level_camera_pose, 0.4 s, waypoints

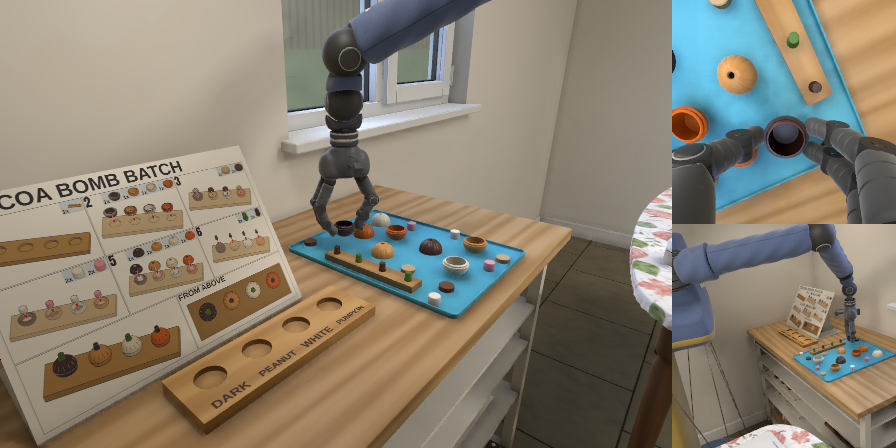R 16 351 882, 0 100 1, -96 1 -28, 43, tips 0 -33 177, 15 32 178, -15 33 178. Base. Camera 415, -1 37 93, 100 1 0
R504588471500600501404501472043t500500500i500500500m500500500 B500500500

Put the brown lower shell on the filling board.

R502577450501600501406501467028t500505499i500496499m500496499
